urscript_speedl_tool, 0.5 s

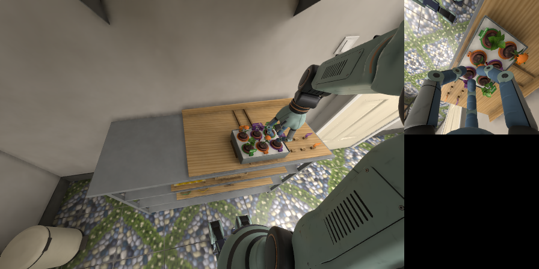R 320 457 349, -2 100 0, -15 -1 99, 23, tips 0 -20 147, 16 10 147, -17 10 147. Base. Camera 668, 0 79 61, 100 0 0

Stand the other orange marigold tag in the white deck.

speedl(in_tool([-0.222, 0.011, 0.053, 0.00, 0.00, 0.00]), a=5)
rq_move(213)
set_thumb([0.000, 0.000, 0.000])
set_index([0.000, 0.000, 0.000])
set_middle([0.000, 0.000, 0.000])
set_base([0.000, 0.000, 0.000])
